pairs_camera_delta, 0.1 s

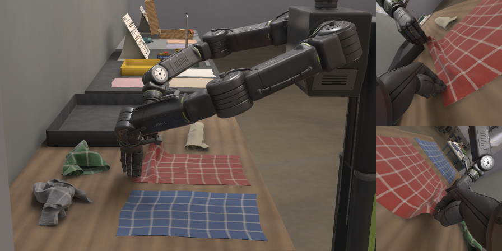R -114 39 1697, -12 96 27, 3 28 -96, 0, tips 14 37 102, 18 48 105, 3 47 105, -11 43 102, -23 45 92. L -148 138 1535, -1 96 28, 3 28 -96, 0, tips 11 -41 104, 19 -41 105, 3 -40 105, -11 -40 102, -23 -41 92. Base. Camera 570, 1 -96 -27

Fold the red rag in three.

R: position x=+0 y=+0 z=+0 thumb thumb_x=+0 thumb_y=+11 thumb_z=-5 index index_x=+0 index_y=-9 index_z=-3 middle middle_x=+0 middle_y=-4 middle_z=-2 ring ring_x=+0 ring_y=+0 ring_z=+0 little little_x=+0 little_y=+0 little_z=+0 | L: position x=+0 y=-3 z=-4 rotation rx=+1.0 ry=+0.0 rz=-0.1 thumb thumb_x=+1 thumb_y=+10 thumb_z=+1 index index_x=-1 index_y=-7 index_z=+1 middle middle_x=+0 middle_y=-7 middle_z=+0 ring ring_x=+0 ring_y=-8 ring_z=+0 little little_x=+0 little_y=-6 little_z=+0 | base forward=+0 left=+0 turn_left=+0.0
